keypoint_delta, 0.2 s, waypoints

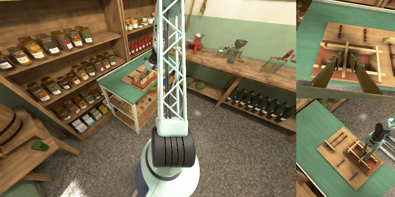R -46 671 976, -38 88 29, 60 0 80, 34. Camera 768, 0 74 67, 100 0 0

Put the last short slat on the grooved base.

R500454508502501500503501499
